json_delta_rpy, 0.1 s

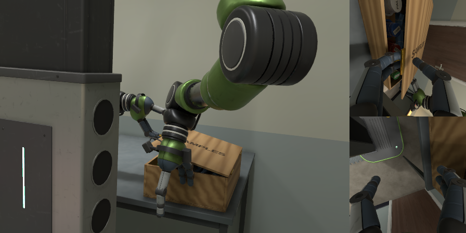R 132 -184 871, 22 -1 -97, 97 -12 22, 120, tips 0 -69 146, 12 68 147, -12 68 147. L 375 -54 965, 2 -80 -61, 2 -61 80, 20, tips 0 19 145, 12 -18 147, -12 -18 147. Base. Camera -561 -433 1200, 92 34 -18, 36 -93 5

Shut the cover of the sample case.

{"left": {"position": {"x": 0.0, "y": 1.4, "z": -3.3}, "rotation": {"roll": -0.2, "pitch": 0.1, "yaw": 0.0}, "grip": 0.15}}
